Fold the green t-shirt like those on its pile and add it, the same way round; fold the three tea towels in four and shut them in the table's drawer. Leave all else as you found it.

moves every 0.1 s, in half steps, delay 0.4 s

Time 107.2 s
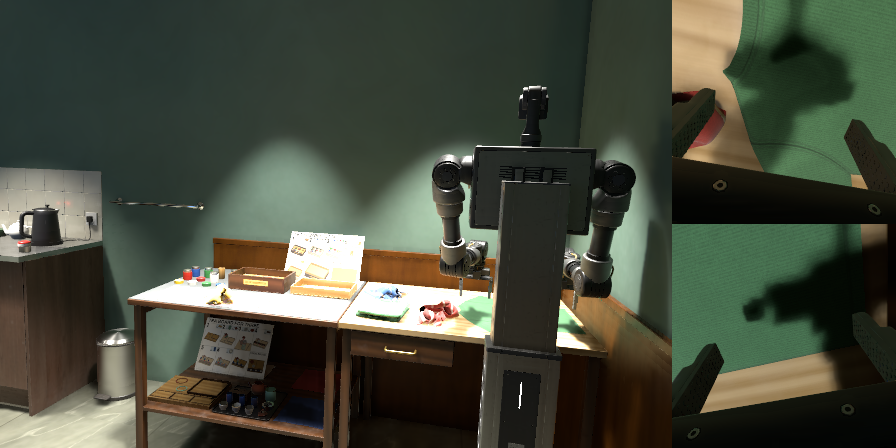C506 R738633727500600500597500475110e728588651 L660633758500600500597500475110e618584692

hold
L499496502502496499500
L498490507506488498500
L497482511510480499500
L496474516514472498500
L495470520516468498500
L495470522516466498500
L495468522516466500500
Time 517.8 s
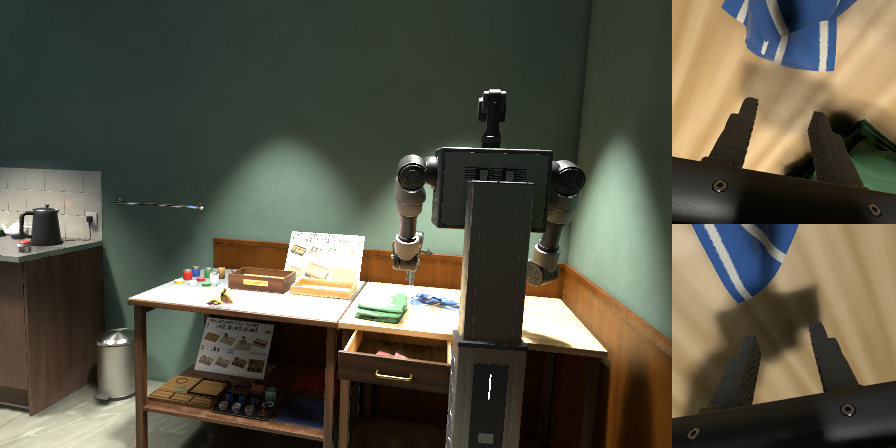C506 R673633766508598517550481584042e699587687 L592627791497599515508515401044e573582708

R474532511484470494497 L523546500490494501500
R474530513484470496500 L525544500492496500500
R474528511486472495500 L525542500492496500500
R480522509489478497500 L519532501492496500500
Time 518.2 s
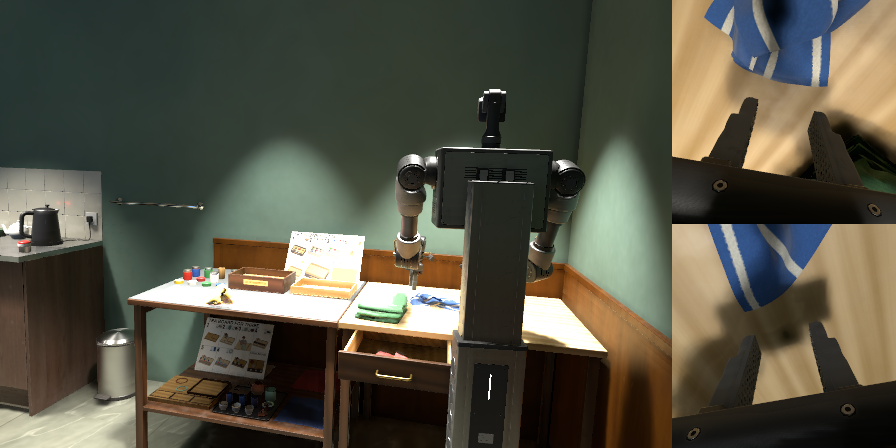C506 R669638768510599509535488593042e694585691 L596635791497600509511509401041e575581711

R485514506491484496500 L513524501
R493506504496492499500 L506512500498498499500
L503504497
L502498499500500500500
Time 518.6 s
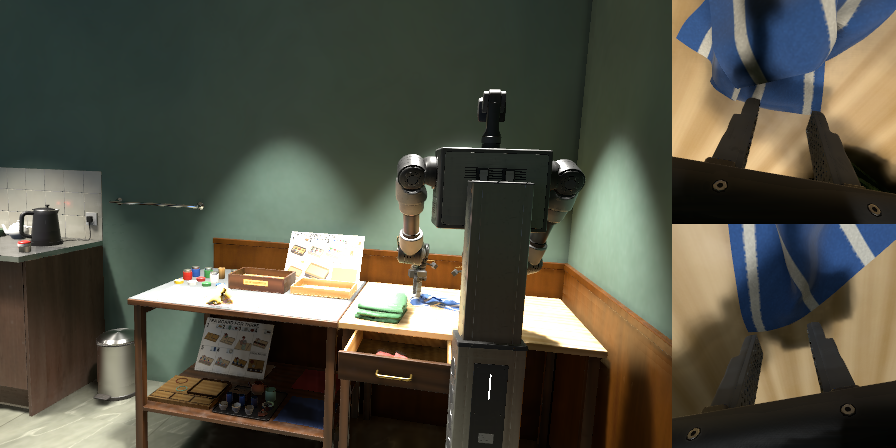C506 R664645771513599501515497599039e688581699 L601644791496600502514502401041e579577716

hold
R502500499
L498500501
hold
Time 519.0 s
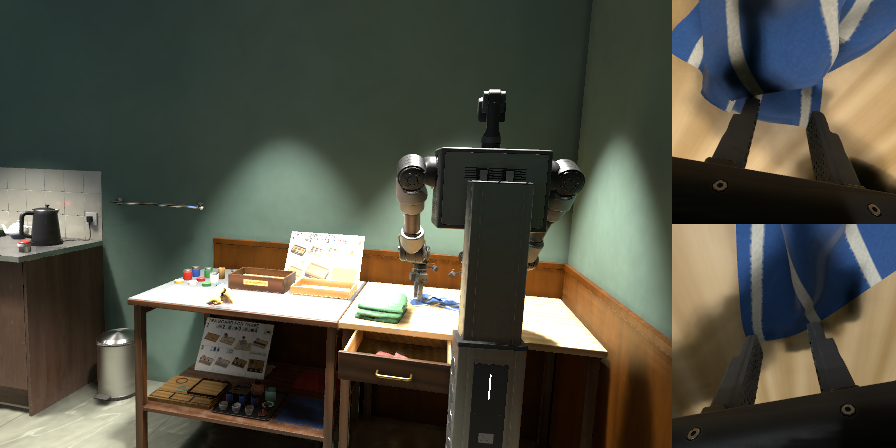C506 R662646772514599498510500600039e685578702 L602646791497600500515500401041e581576718

R500504500 L498504499
R500508500 L499508498
R500512500 L500512500
R500512500 L500512500500498500500
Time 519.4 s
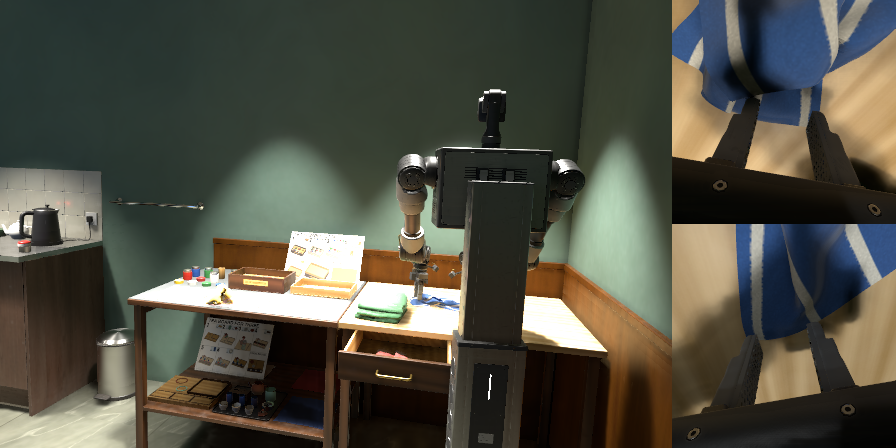C506 R663646771513599498510500600039e685578702 L602646791496600500515500401041e581575718

R500512500 L500512500
R500512500 L500512500
R500512500 L498510501
R498510501501500498500 L498510501
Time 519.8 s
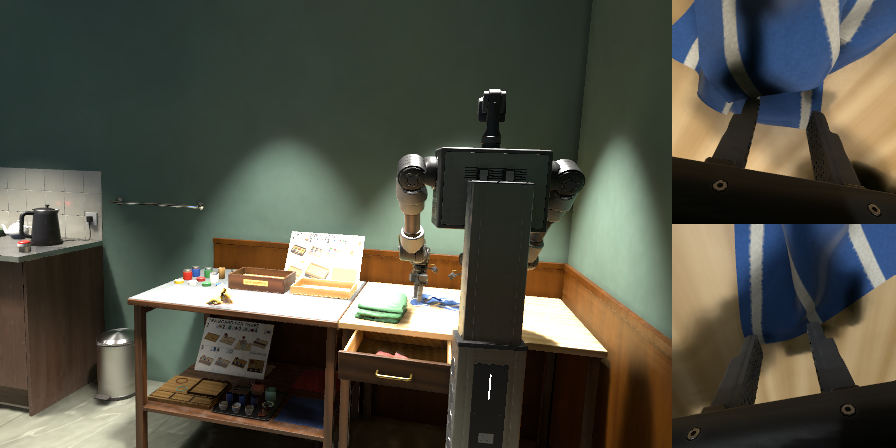C506 R663648771514599498510500600039e685578702 L602648791496600500515500401041e581575719

R500510500 L498512499500498500500
R500508500 L500508500
L499504498
hold
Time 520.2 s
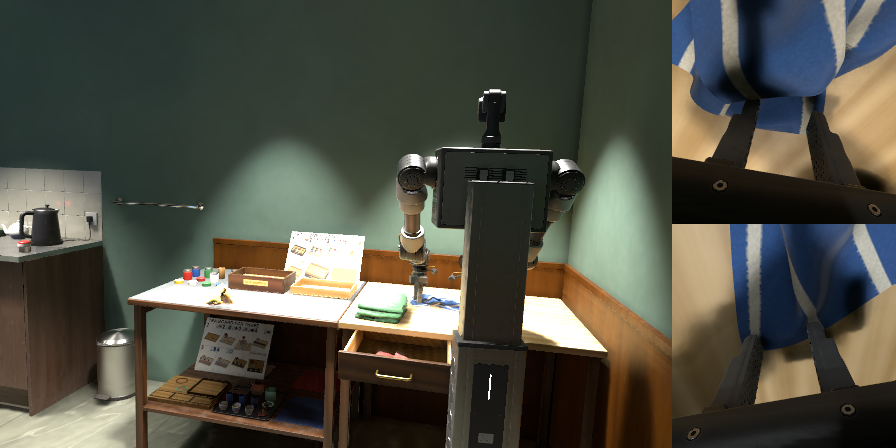C506 R662651772514599499510500600039e684578703 L602650791496600500516500401041e581575719

hold
hold
hold
R500504500 L500502500
